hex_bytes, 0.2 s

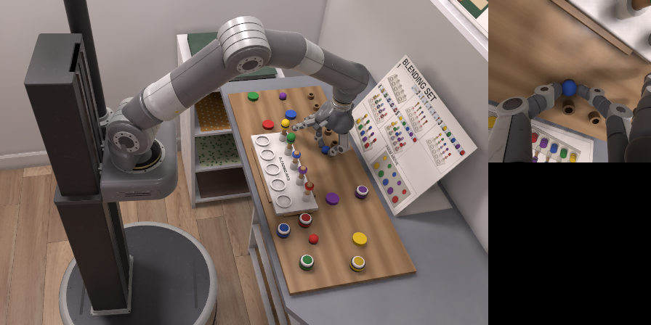R 335 1056 1073, -3 100 3, -64 -4 77, 20, tips 0 -24 176, 30 116 165, 0 20 178, -30 118 162. Base. Camera 1098, 5 73 68, 100 -7 0

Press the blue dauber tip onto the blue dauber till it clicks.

804805743800800800F698008008008007D68158007F08018007C282F800800800
